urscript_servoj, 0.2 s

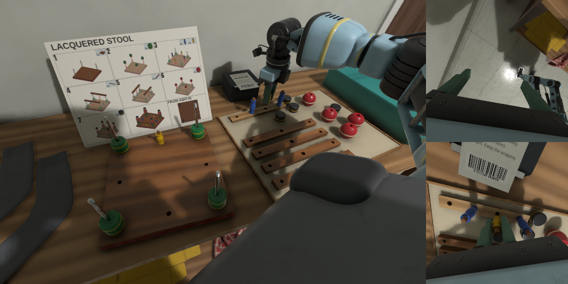R joints 122 70 -96 74 -88 86 -7, 522 -566 66, 0 0 -100, 18 -98 0, 19. L joints -17 72 71 118 90 -115 12, 303 547 156, 0 0 -100, 0 -100 0, 110. Torso joints 360. Base. Head -39 47. Camera 193 -50 460, 53 -43 -73, -63 -78 0
servoj([2.1371, 1.2228, -1.6734, 1.2829, -1.5376, 1.5058, -0.1247]) # right
rq_move(212) # right
servoj([-0.2957, 1.2642, 1.2417, 2.0583, 1.5640, -2.0097, 0.2173]) # left
rq_move(0) # left
set_torso([0.360])
set_base([0.000, 0.000, 0.0000])
set_head([-0.6793, 0.8187])

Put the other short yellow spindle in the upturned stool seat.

servoj([2.2076, 1.2346, -1.6316, 1.3455, -1.5433, 1.6145, -0.0770]) # right
rq_move(255) # right
set_base([0.000, 0.000, -0.0001])
set_head([-0.6781, 0.8187])
